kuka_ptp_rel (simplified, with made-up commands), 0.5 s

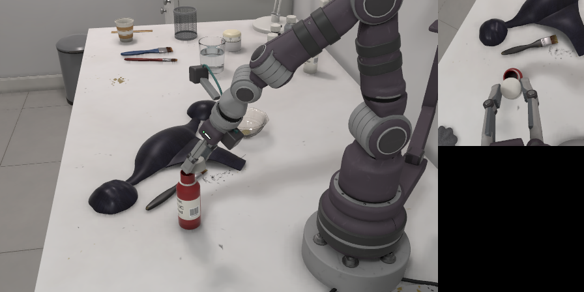R joints -48 6 -12 132 18 17 -151, 252 96 152, 50 -2 -86, -3 -100 0, 29. Camera -153 594 594, 49 -68 -54, -81 -59 0

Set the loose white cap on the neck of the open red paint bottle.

PTP_REL {A1 2.71, A2 6.22, A3 -1.22, A4 -3.29, A5 -3.40, A6 -3.20, A7 -0.89}
GRIP(0.0)
